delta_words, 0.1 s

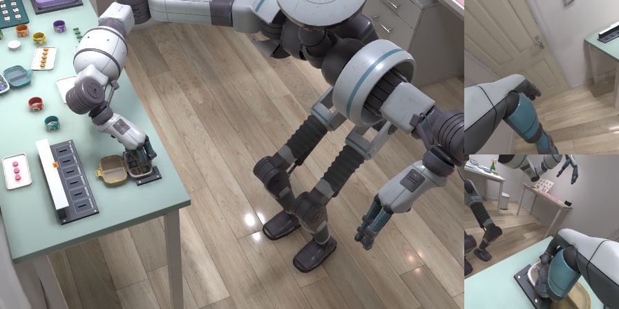R -219 1244 1092, 19 98 5, 78 -12 -62, 1, tips 24 43 133, 27 74 135, 8 54 93. L 379 979 692, 0 100 0, 79 0 62, 119, tips 21 14 152, 30 -130 154, 6 -130 154. Base. Camera 2066, 3 74 67, 100 -4 0

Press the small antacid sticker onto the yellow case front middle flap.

R right 2 near 5 cw 2 open 1t500500500i500500500m500499500 L right 0 B500500500
